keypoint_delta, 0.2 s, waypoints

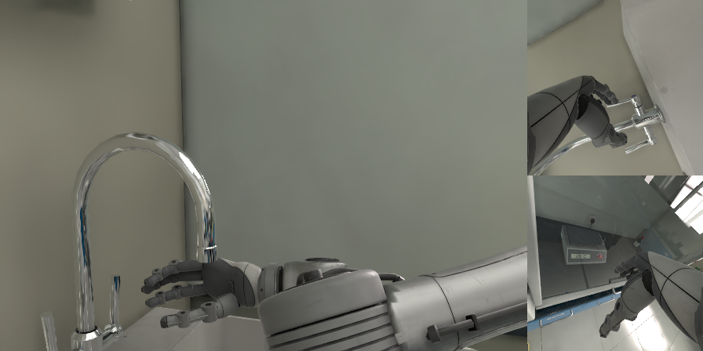R 658 4 1096, 0 100 0, -45 0 89, 104, tips 9 -10 133, 25 112 135, 7 113 135, -11 113 131. L -146 308 726, -89 18 -43, 45 13 -88, 69, tips 12 -13 134, 25 -92 135, 6 -103 135, -12 -90 131. Camera 1267, 0 15 99, 100 0 0

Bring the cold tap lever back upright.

R501500499499500501499499501 L542491491498499506503501492t500500500i500502500m500513500r500500500
